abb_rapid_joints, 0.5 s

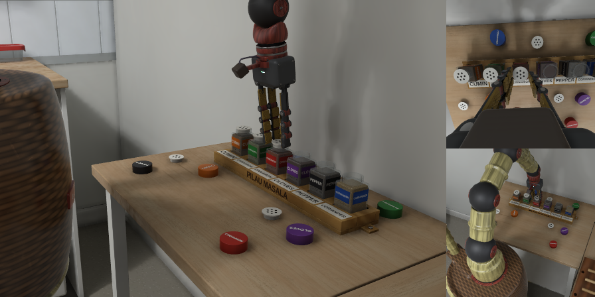R joints -23 29 38 80 0 24 2, 617 245 110, 14 5 -99, 36 -93 0, 37. Torso joints 322. Base. Camera 325 -761 416, 16 94 -31, 99 -16 1
MoveAbsJ [-22.7,29.5,38.0,80.0,-0.4,23.8,1.8], vmax, fine, tool0;
g_MoveTo 37.1;
Set_torso [322.2];
Set_base [0.0,0.0,0.0];

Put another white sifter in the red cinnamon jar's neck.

MoveAbsJ [-22.8,29.5,38.0,80.0,-0.5,23.9,1.9], vmax, fine, tool0;
g_MoveTo 49.2;
Set_base [0.1,0.0,0.0];
